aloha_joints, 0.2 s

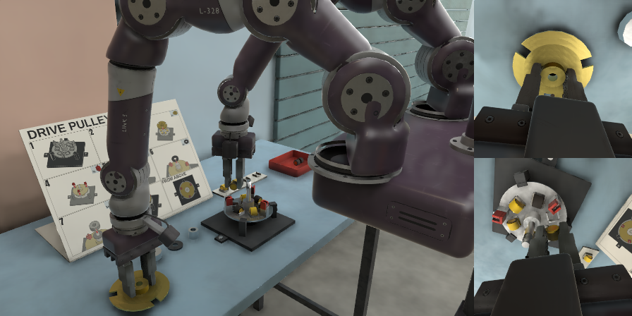R joints -35 41 29 79 0 32 -84, 419 65 954, 0 0 -100, 87 50 0, 19. L joints 32 47 31 92 0 10 -31, 367 378 868, -1 0 -100, 0 -100 0, 34. Torso joints 823. Base. Camera -162 676 1344, 64 -68 -36, -73 -68 0
[0.550, 0.817, 0.549, 1.600, -0.001, 0.181, -0.545, 0.36, -0.617, 0.711, 0.501, 1.371, -0.004, 0.558, -1.474, 0.20, 0.823, 0.000, 0.000, 0.000]

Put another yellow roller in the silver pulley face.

[0.551, 0.814, 0.550, 1.603, 0.000, 0.181, -0.547, 0.00, -0.617, 0.768, 0.516, 1.342, -0.002, 0.510, -1.475, 0.11, 0.823, 0.000, 0.000, 0.000]
